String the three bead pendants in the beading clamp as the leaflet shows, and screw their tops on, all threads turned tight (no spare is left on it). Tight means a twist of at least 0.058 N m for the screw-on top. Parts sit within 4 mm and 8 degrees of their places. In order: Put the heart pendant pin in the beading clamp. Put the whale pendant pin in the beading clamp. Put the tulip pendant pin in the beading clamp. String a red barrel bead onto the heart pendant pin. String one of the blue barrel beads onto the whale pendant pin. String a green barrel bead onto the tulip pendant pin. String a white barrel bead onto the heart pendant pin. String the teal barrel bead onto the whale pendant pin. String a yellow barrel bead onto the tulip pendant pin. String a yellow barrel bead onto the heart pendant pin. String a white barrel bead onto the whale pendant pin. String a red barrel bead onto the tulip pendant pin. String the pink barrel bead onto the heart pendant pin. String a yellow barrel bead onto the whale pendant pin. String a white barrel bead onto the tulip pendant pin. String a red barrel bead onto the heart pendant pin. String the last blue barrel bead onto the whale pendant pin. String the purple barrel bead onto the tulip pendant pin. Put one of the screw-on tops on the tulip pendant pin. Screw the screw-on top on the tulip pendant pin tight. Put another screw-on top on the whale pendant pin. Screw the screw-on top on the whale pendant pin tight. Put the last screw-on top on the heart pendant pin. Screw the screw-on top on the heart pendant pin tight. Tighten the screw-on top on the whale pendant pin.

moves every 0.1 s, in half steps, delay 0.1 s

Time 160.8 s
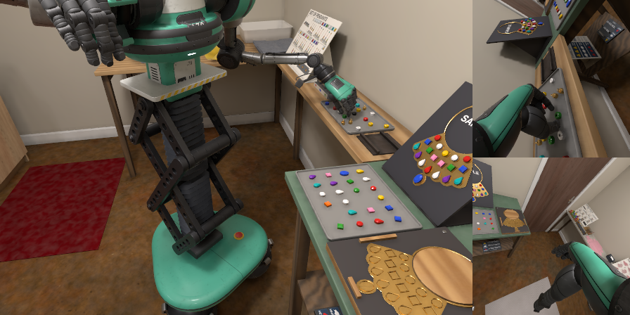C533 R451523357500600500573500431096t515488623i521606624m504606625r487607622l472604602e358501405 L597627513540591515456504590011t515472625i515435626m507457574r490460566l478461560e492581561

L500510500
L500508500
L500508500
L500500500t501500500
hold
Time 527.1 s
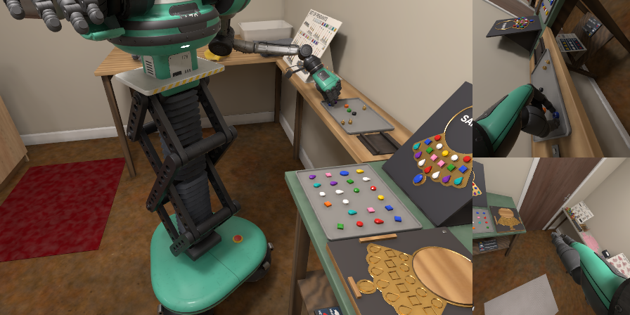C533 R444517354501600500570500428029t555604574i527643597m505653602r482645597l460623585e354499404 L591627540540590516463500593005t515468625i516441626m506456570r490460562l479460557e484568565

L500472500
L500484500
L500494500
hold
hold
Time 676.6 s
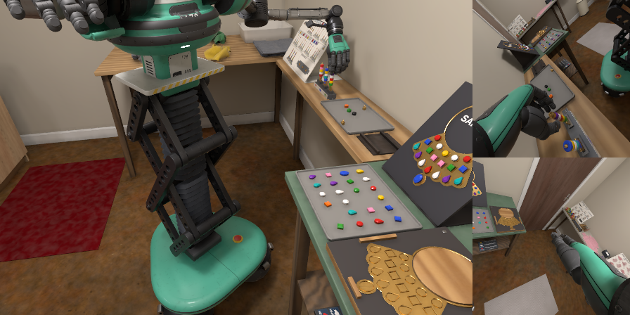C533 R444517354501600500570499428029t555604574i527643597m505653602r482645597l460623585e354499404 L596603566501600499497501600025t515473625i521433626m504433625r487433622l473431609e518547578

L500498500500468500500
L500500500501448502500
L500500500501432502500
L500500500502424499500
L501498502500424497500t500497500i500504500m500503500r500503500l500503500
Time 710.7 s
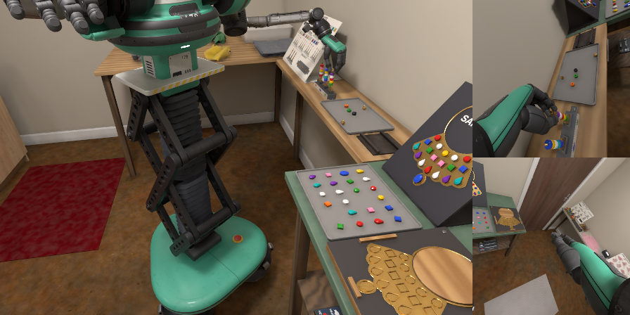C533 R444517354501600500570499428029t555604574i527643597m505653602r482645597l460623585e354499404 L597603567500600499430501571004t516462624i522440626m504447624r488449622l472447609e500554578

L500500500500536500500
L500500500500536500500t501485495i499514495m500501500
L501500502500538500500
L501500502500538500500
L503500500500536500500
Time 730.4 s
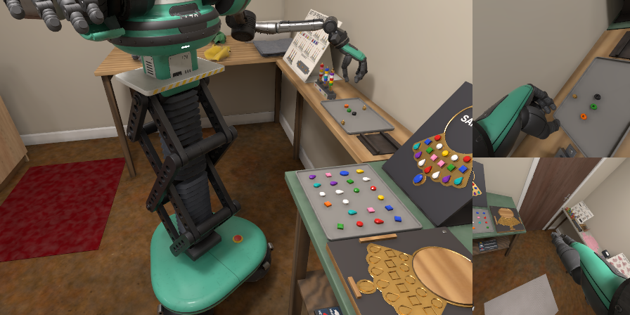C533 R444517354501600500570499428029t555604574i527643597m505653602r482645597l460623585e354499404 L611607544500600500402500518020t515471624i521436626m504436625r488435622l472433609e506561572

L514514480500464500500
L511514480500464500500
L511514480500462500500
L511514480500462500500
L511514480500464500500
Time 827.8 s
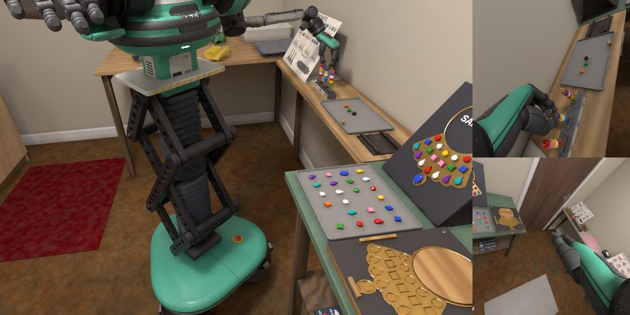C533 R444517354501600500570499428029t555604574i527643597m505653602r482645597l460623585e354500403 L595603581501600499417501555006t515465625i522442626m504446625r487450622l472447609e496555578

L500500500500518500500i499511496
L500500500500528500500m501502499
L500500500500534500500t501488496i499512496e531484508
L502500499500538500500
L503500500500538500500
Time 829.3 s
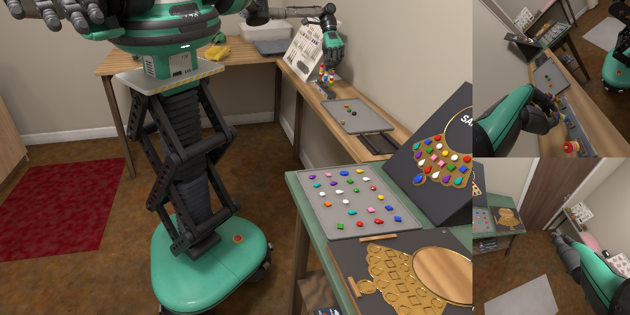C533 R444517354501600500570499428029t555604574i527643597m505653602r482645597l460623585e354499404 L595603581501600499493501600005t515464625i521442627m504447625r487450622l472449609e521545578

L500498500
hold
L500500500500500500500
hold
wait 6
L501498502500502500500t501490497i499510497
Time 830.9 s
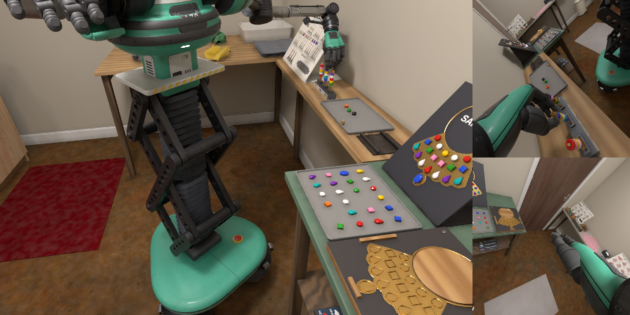C533 R444517354501600500570499428029t555604574i527643597m505653602r482645597l460623585e354499404 L596603581501600499498501600009t516466625i522440627m504446625r487449622l472447609e522545578

Lt500505499i500494499m500493500r500494500l499494500
Lt500508500i499492499m500489501r500485500l500487500
Lt500506500i499494499
Li500498499r500491500l500491500
Lr500497500l501495500
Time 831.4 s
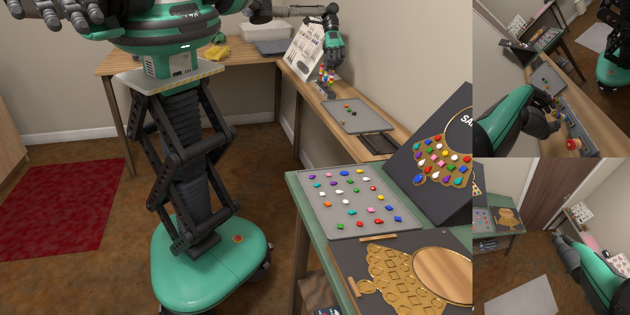C533 R444517354501600500570499428029t555604574i527643597m505653602r482645597l460623585e354499404 L596603581501600499498501600025t515473625i521432626m504434626r487433622l472433609e522545578

hold
hold
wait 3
L500500500499486498500
L500500500499472498500
L497500500500456500500e451516511
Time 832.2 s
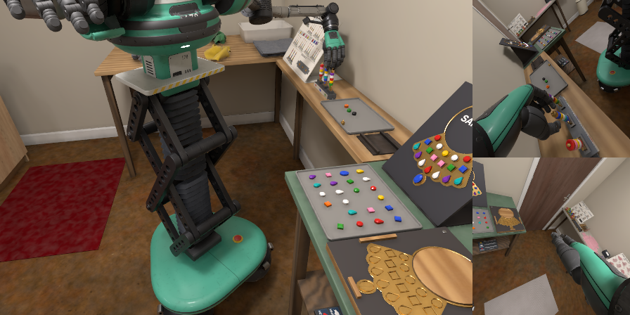C533 R444517354501600500570500428029t555604574i527643597m505653602r482645597l460623585e354499404 L596603581501600499490501600026t516474625i521433625m504434626r487433622l473431609e519546578

L497500500500442500500
L497500500498436501500
L500498500499434498500
L500500500500434500500
L497500500500438500500
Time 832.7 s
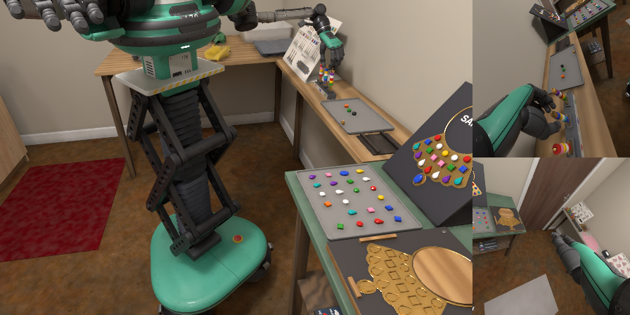C533 R444517354501600500570499428029t555604574i527643597m505653602r482645597l460623585e354499404 L595603581501600499439501579026t516474625i521433625m504434626r487433622l473431609e502552579

L499500498499450498500
L500500500499466498500t499496500i500502501m500504500r500504500l500502500e470502499
L500500500500484500500t499493500i500504501m500506500r500506500l500505500
Li500505500r500506500
Lt500494499i500507499m500506499r500506499l500504500
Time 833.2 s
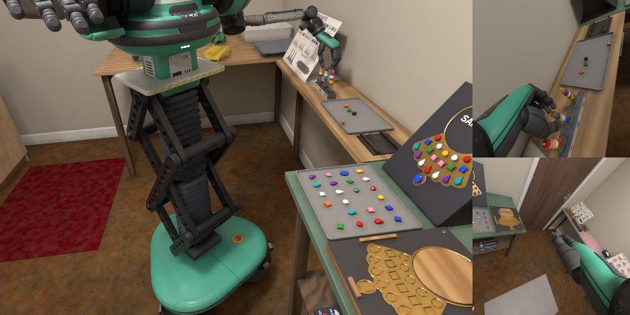C533 R444517354501600500570499428029t555604574i527643597m505653602r482645597l460623585e354499404 L595603581501600499417501555018t515469625i521435626m504438626r487437622l473434609e495553579

L500500500500500500500t500495500i500507500m500506500r500506500l500504500
Lt500495500i500506500m500506500r500506500l500504500
Lt500501500i499500500m500505500r500505500l500504500
Lm500506499r500506500l500504500
Lt501492497i499507498m500501499r500505500l500509500
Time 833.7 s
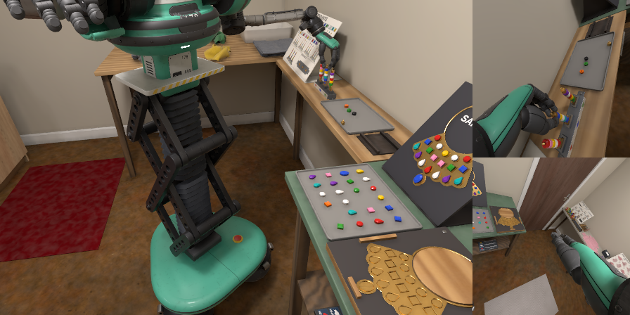C533 R444517354501600500570499428029t555604574i527643597m505653602r482645597l460623585e354499404 L595603581501600499416501555008t515466625i521440626m504446626r487446622l472440609e495553579

Lt501485496i500510498m500501499
Lt501490497i500508498
L500498500500506500500t501492498m500501499
L500500500500514500500t502491498i499509497m500502499
L500500500500524500500t502489497i499509497
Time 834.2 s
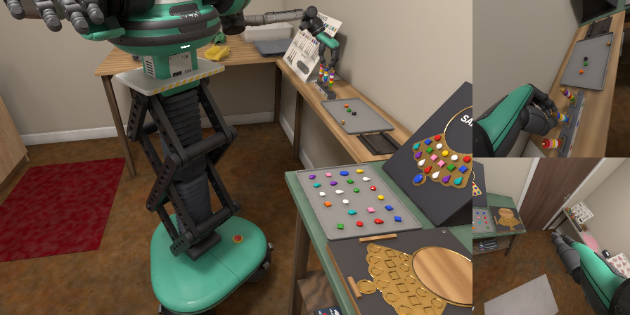C533 R444517354501600500570499428029t555604574i527643597m505653602r482645597l460623585e354499404 L595603581501600499418501558006t514464624i521441626m504447625r487450622l472448609e496553579

L502500499500534500500t502487496i499510497m500502499
L503500500501536502500
L502500499501536502500i500511496
L500500500500538500500
L500500500500538500500t500487496i499512496
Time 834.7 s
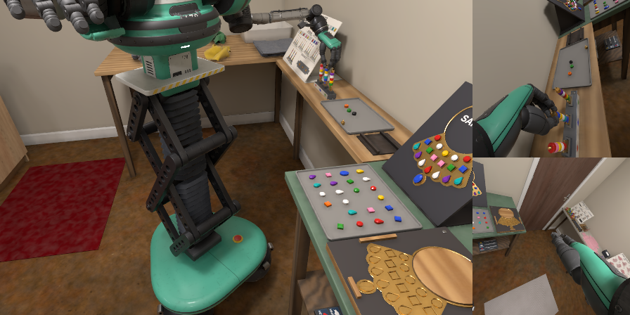C533 R444517354501600500570499428029t555604574i527643597m505653602r482645597l460623585e354499404 L595603581501600499440501580005t516464624i521441626m504448624r487450622l472448609e505551579

L500498500500536500500
L502498499500536500500
L502500499500536500500t500487495i499513495
L500500500500536500500
L500500500500536500500t500489497i500512496m500499500
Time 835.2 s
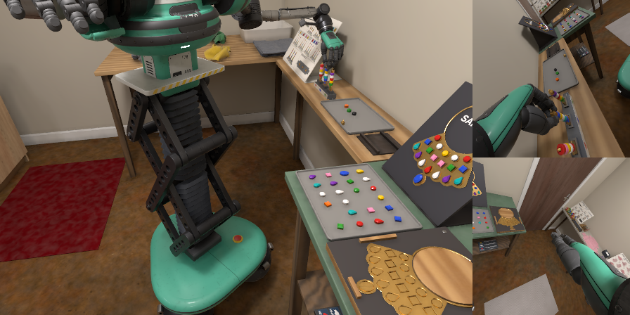C533 R444517354501600500570499428029t555604574i527643597m505653602r482645597l460623585e354499404 L595603581501600499471501596004t516463624i521440626m504448624r487450622l472448609e515548579

L502498499500536500500
L502498499501528502500t499490497
L500500500501520502500
Lt498489496i499513496m500501500
L500498500
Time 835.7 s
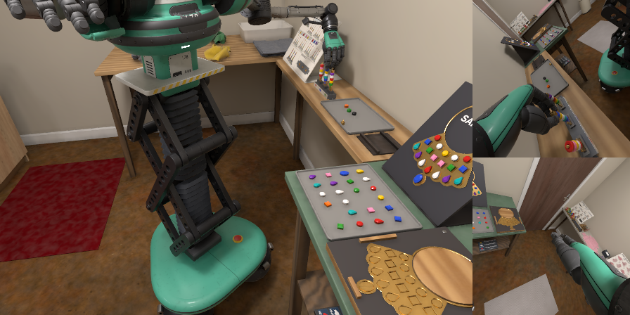C533 R444517354501600500570499428029t555604574i527643597m505653602r482645597l460623585e354499404 L595603581501600499496501600004t517463624i522441626m504447624r487450622l472448609e522545578

L500500500500500500500i499513495
Lt498488496
hold
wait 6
L500500503500502500500t498493498i499507498
L500500506t500499500i500501500
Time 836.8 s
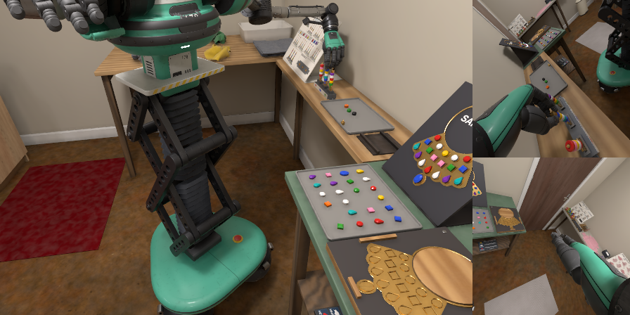C533 R444517354501600500570499428029t555604574i527643597m505653602r482645597l460623585e354499404 L595603581501600499497501600004t516463624i522442626m504447624r487450622l472448609e522545578

Lt500501500i500499500m500499500r500499500l500499500
Lt500502500i500499500m500498500r500498500l500498500
Li500499499m500497500r500497500l500497500
Lt500503499i500498499m500496500r500496500l500496500
Lt499507500i499493499m500491500r500493499l499490500
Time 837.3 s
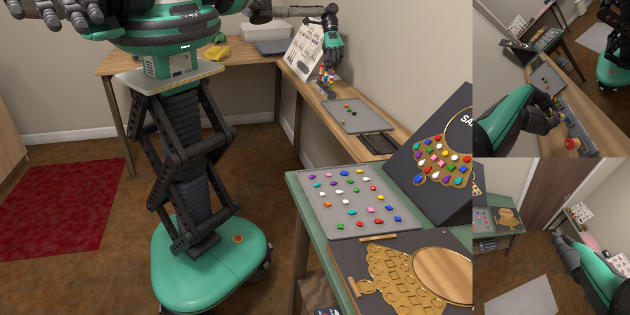C533 R444517354501600500570499428029t555604574i527643597m505653602r482645597l460623585e354499404 L595603582501600499497501600009t516466625i522439626m504445624r487447622l472445609e522545578

Lt499508500i499492500m500487501r500488500l500490500
Lt499506500i499495500m500490501r500491500
Li499499500m500495501r500491500l501492500
Lr500495500
Li500501500
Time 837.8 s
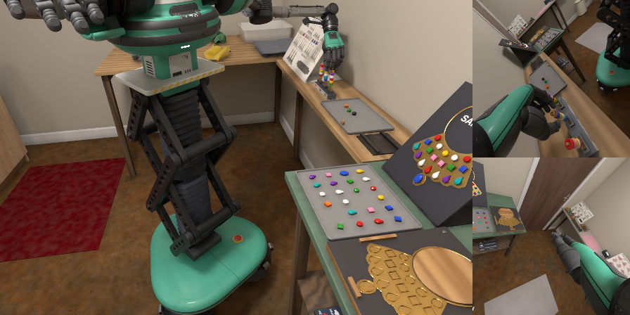C533 R444517354501600500570499428029t555604574i527643597m505653602r482645597l460623585e354499404 L595603582501600499497501600026t515473624i521432626m504433625r487434621l473432609e522545578

hold
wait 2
L499498498500488500500
L500498497500472500500e468506509
L499500498500456500500
L497500500500442500500
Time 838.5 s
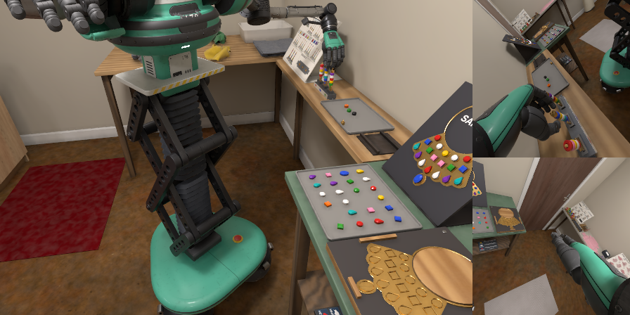C533 R444517354501600500570500428029t555604574i527643597m505653602r482645597l460623585e354499404 L596603581501600499483501599026t515474624i521433626m504433625r487433622l473431609e516546579

L497498500500436500500
L499498498500434500500
L500500500500434500500
L500500500500438500500
L500500500500452500500
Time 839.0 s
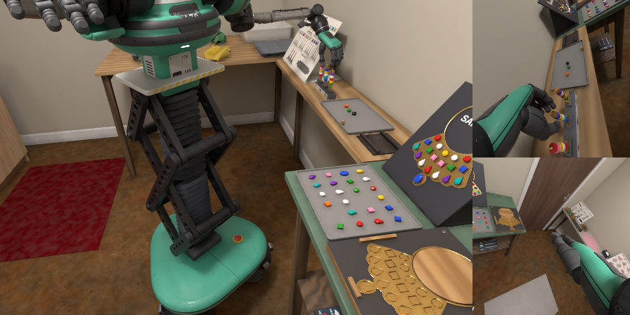C533 R444517354501600500570500428029t555604574i527643597m505653602r482645597l460623585e354499404 L595603582500600500430500572026t515474624i521433626m504433625r487433622l473431609e499552579

L499500498499466498500t500498500i500504500m500503500r500503500l500502500
Lt500495500i500506500m500505500r500505500l500504500
L502500499502496499500i500506500m500505500r500505500l500504500
Lt500496500i500506500m500506500r500505500l500504500
L500500500500498500500t500497500i500506500m500506500r500505500l500504500
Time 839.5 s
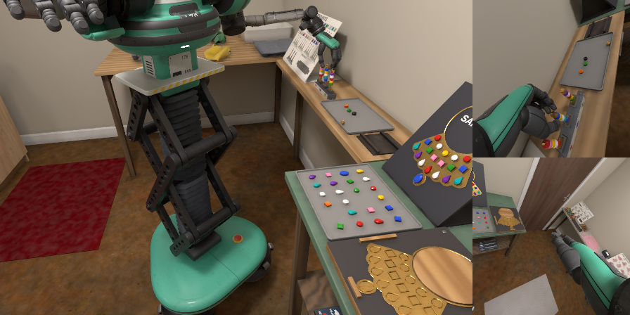C533 R444517354501600500570499428029t555604574i527643597m505653602r482645597l460623585e354499404 L595603581501600500417501555016t515469624i521439626m504438626r487437622l473434609e495554578

Lt499497501i500506500m500506500r500505500l500504500
Lt499496500i500507499m500506499r500505500l500504500
Lt500501500i500501499m500506500r500505500l500504500
Lm500505500r500505500l500504500
L500500500500502500500t501491497i499506498m500500499r500507500l500509500
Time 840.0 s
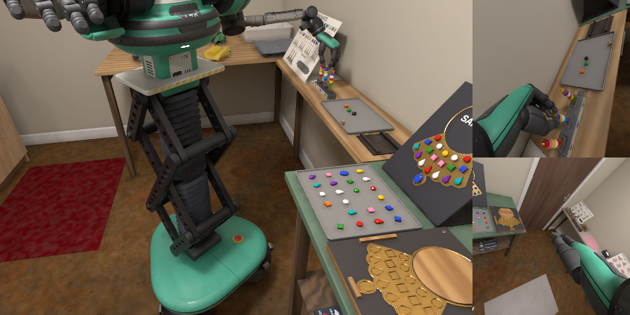C533 R444517354501600500570499428029t555604574i527643597m505653602r482645597l460623585e354499404 L595603581501600500416501555009t515469625i521443626m504447625r487445622l473440609e495554578

L500500500500508500500t501483495i499509497m500500498
L500500500498516501500t501484496i499509498
L500498500498524501500t501489497m500502499
L503498500500532500500t501489497i499511497
L503500500500536500500m501503499
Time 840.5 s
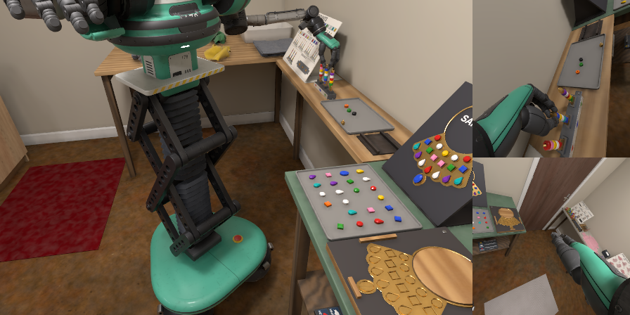C533 R444517354501600500570499428029t555604574i527643597m505653602r482645597l460623585e354499404 L595603581500600499425501566005t515465624i521443627m504446625r487451622l473449609e500553579

L502500499500538500500
L502500499500538500500
L502500499500536500500
L502500499500536500500
L502500499500536500500t497489497i500511496m500501500
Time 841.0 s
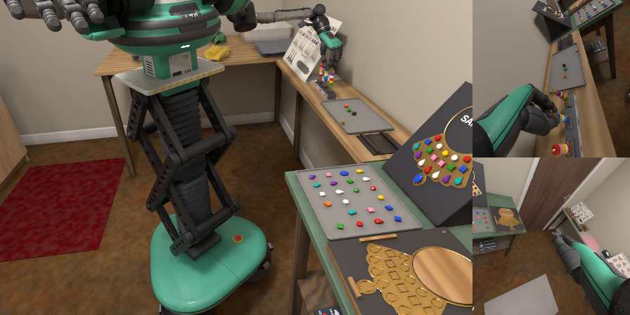C533 R444517354501600500570499428029t555604574i527643597m505653602r482645597l460623585e354499404 L596603581501600499452502588005t517465624i521443627m504448624r487451622l473449609e509550579

L500498500501536502500
L500498500501538502500
L502500499500538500500
L500500497500536500500t496487495i498512495
L499498498500528500500t496486495m500501499
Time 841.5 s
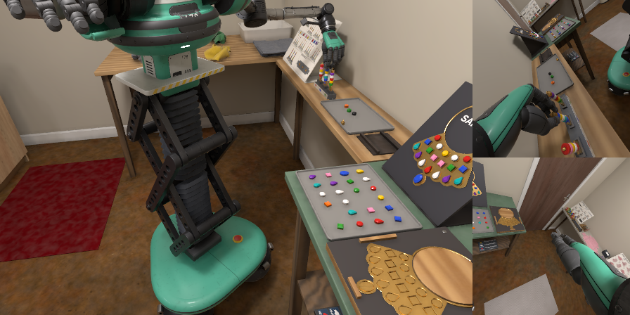C533 R444517354501600500570499428029t555604574i527643597m505653602r482645597l460623585e354499404 L596603581501600499485501599004t517465625i522443627m504448625r487451622l473449609e520546578

L500498500500518500500t496488495m500500499
L500500500500510500500t497490497i499512496
hold
Lt498488496i499514495
Lt498486495i498514494
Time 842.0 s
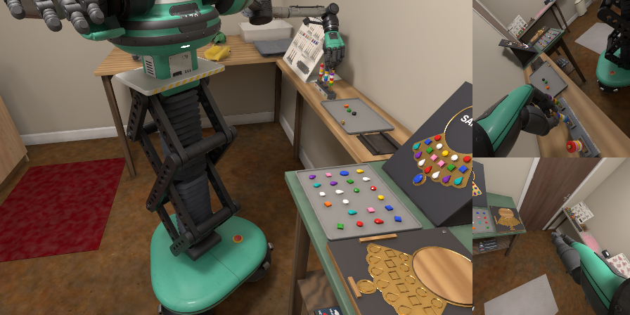C533 R444517354501600500570499428029t555604574i527643597m505653602r482645597l460623585e354499404 L596603581501600499498501600004t516464624i523443627m504448624r487451622l473449609e522545577

Lt498485495i498515494m500501500
hold
Lt498486495
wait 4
L498498504t498489496i498512495
L497498505t499496499i499505499m500501500
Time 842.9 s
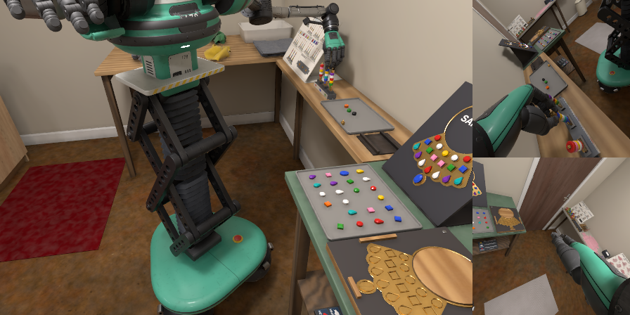C533 R444517354501600500570500428029t555604574i527643597m505653602r482645597l460623585e354499404 L595603581501600499497501600003t516463624i523443626m504448624r487451622l473449609e522545577

L498500504t500501500i500499500m500499500
Lt500501500i500499500r500498500l500498500
Lt500502500i500499500m500497500r500497500l500497500
Lt500502500i500499499m500497500r500496500l500496500
Lt500505500i500495499m500493500r500494500l500494500
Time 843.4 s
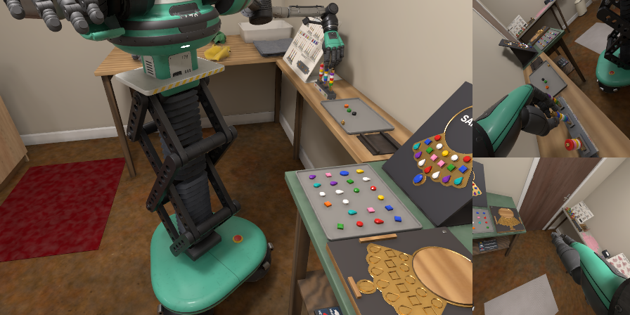C533 R444517354501600500570499428029t555604574i527643597m505653602r482645597l460623585e354499404 L595603581501600499497501600008t516466624i523440627m504445624r487448622l473446609e522545577

Lt500509500i500488499m500487500r500484501l500486500
Lt499507500i499492499m500489501r500486500
Lt499503500i498497500l500490500
hold
hold
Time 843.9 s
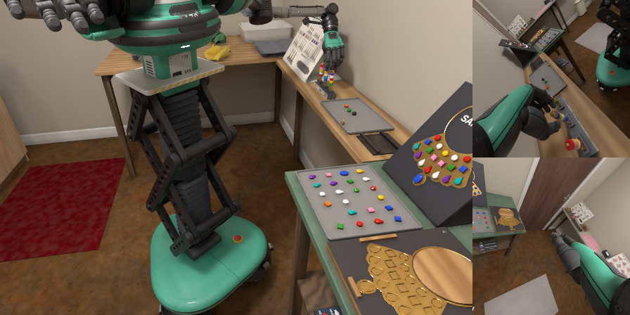C533 R444517354501600500570499428029t555604574i527643597m505653602r482645597l460623585e354499404 L595603581501600499498501600026t515473624i521432626m504433625r487433622l473431609e522545577

hold
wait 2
L499498498500486500500
L499498498501472502500
L500500500503456500500
L500500500502442499500e437520510
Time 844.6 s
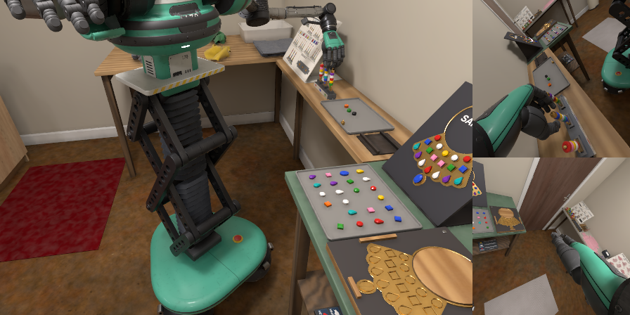C533 R444517354501600500570500428029t555604574i527643597m505653602r482645597l460623585e354499404 L595603581500600500478500598025t515473624i521433626m504433625r487433622l473431609e516548578

L497500500499436498500
L497498500499434498500
L500498500500434500500
L500500500500438500500
L500500500499450498500
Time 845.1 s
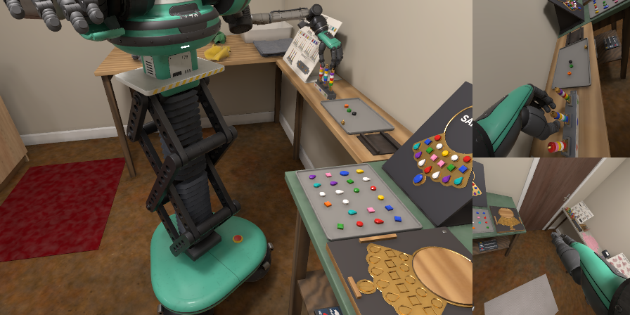C533 R444517354501600500570499428029t555604574i527643597m505653602r482645597l460623585e354499404 L595603581500600500426500568025t515473624i521433626m504433625r487433622l473431609e499553579

L500500500499466498500t500497500i500504500m500503500r500503500l500503500
L500500500500484500500t500494500i500507500m500505500r500505500l500505500
Lr500505500
Lt500495500i500507500m500505500r500505500l500505500
L502500499500500500500t500496500i500507500m500505500r500505500l500505500
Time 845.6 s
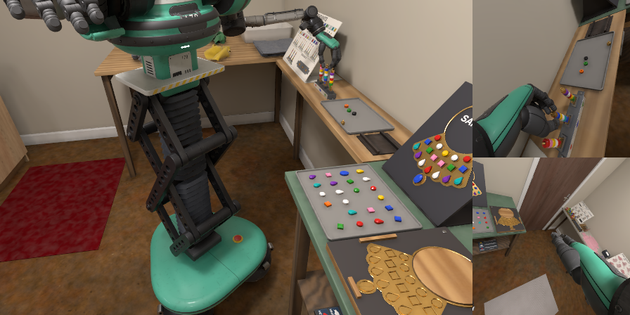C533 R444517354501600500570500428029t555604574i527643597m505653602r482645597l460623585e354499404 L595603582500600500417500555013t515467624i521440626m504438625r487438622l472436609e495554578

Lt500496500i500507499m500505500r500505500
Lt500500499i500502499m500505500r500505500l500505500
Lm500505500r500505500l500505500
Lt500500499m500505500r500505500l500505500
Li500502500r500505500l500505500
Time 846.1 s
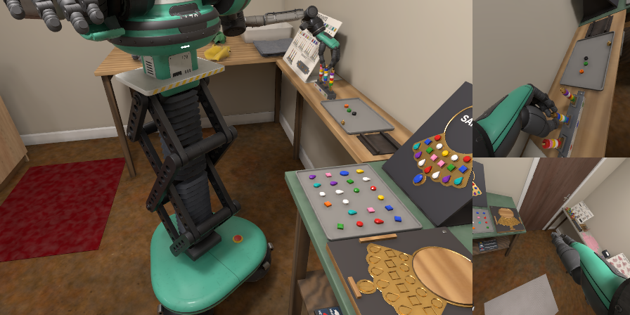C533 R444517354501600500570499428029t555604574i527643597m505653602r482645597l460623585e354499404 L595603581500600500416500555009t515468624i521442626m504446625r487446622l472444609e495554578

L500500500500506500500t501493499i500505499m501500499
L498500501500514500500t501489498i499507498m501500499
L500500500500526500500t501491498i499505498
L502498499500534500500t501492498i499507498m500502500r500502500l500502500
L502500499500536500500t501491497i500509497m500502499
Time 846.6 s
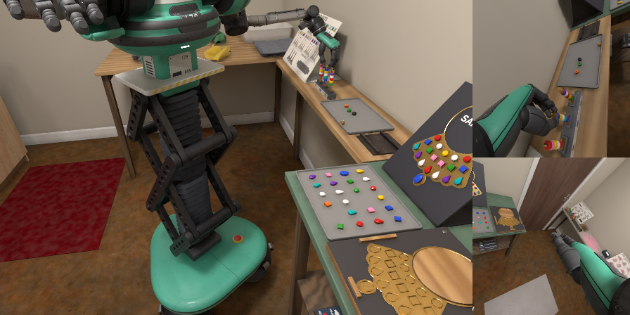C533 R444517354501600500570499428029t555604574i527643597m505653602r482645597l460623585e354499404 L595603581501600500427501569006t515465624i521442626m504447625r487450622l472447609e499553578

L502500499500536500500t500489497i500510497m500503499
L502498499500536500500
L502498499500536500500i499510496
L502500499500538500500
L500500500500538500500e538478504
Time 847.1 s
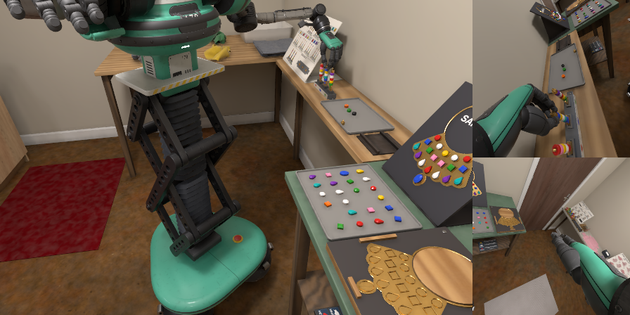C533 R444517354501600500570499428029t555604574i527643597m505653602r482645597l460623585e354499404 L595603581501600499455501589005t516465624i521442626m504448625r487451622l472449609e509551579

L500498500500536500500
L500498500501536502500
L502498499501536502500t497490497m500500499
L502498499500536500500
L500498500500528500500t496490496i499511496m500499500
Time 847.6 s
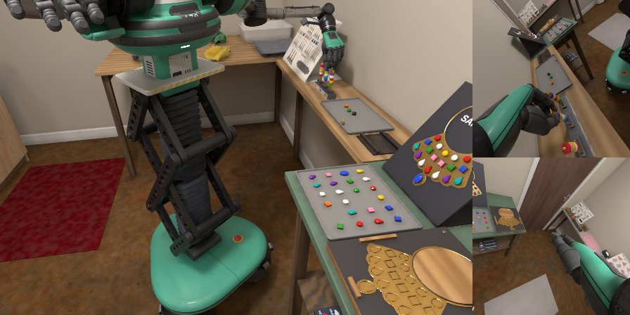C533 R444517354501600500570499428029t555604574i527643597m505653602r482645597l460623585e354499404 L596603581501600499488501599004t517464624i521442626m504449624r487451622l472449609e519546578

L500498500500520500500
Lt497489496i499512496
Lt498488496m500501500
Lt498490497i499511497
Lt498488496i499512496
Lt499486495i499513495
Lt499484494m500501499
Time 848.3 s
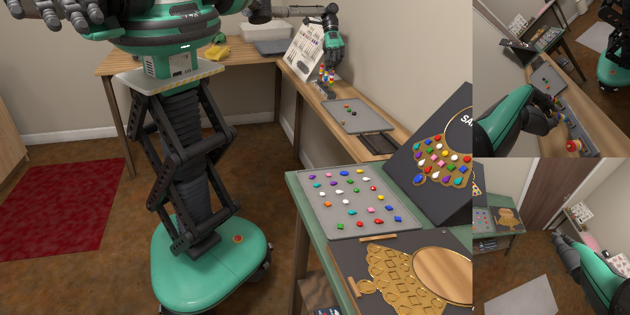C533 R444517354501600500570500428029t555604574i527643597m505653602r482645597l460623585e354499404 L596603581501600499497501600004t515464624i521442626m504448624r487451622l472449609e522545578

Li499513495
Lt499485495
Li499514495
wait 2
L498500501500502500500t499488496i499511496
L498500501501504502500t500496499i500504499m500501500
Lt500501500i500499500m500499500
L500500500500500500500t500501500i500499500m500498500r500498500l500498500
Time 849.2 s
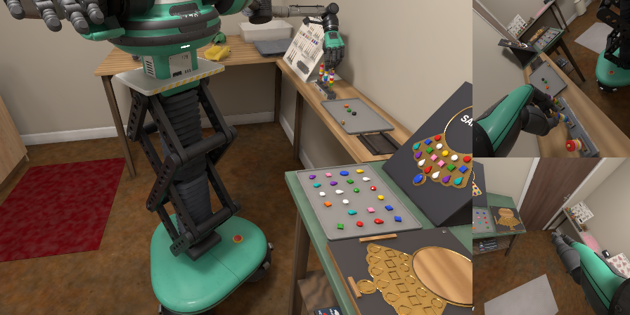C533 R444517354501600500570499428029t555604574i527643597m505653602r482645597l460623585e354499404 L595603581500600499498501600006t515465624i522441627m504448624r487451622l472449609e522544578

Lt499502500i500498500m500497500r500497500l500497500
Lt500502500i500498500m500497500r500496500l500496500
Lt500505499i500494499m500494500r500494500l500494500
Lt500508500i499492499m500489501r500490500l501490500
Lt500506500i499494499m500490501r500486500l500487500
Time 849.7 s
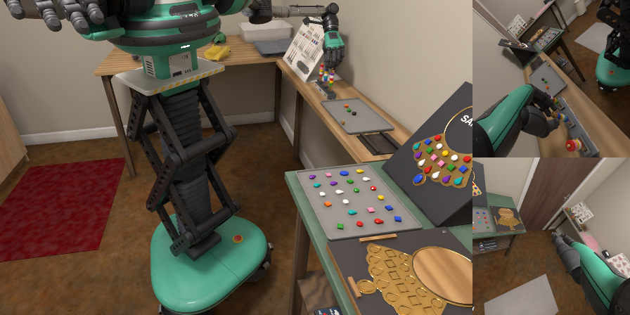C533 R444517354501600500570499428029t555604574i527643597m505653602r482645597l460623585e354499404 L595603581501600499498501600018t515470624i521435626m504441624r487444622l472442609e522545578

Lt500503501i500498500m500493501
Lr500493500l500493500
Li500501500l500497500
Lm500499500
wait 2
L498498501500486500500
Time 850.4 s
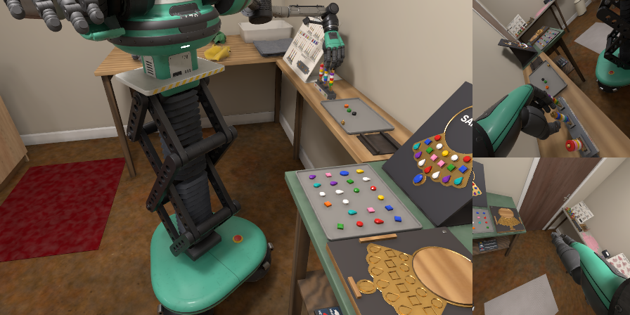C533 R444517354501600500570499428029t555604574i527643597m505653602r482645597l460623585e354499404 L595603581501600499498501600025t515474625i521433626m504433625r487433622l472431609e522545578

L500498503500472500500
L498500501500456500500
L497500500500442500500
L498500501500436500500e431522507
L498498501499436498500
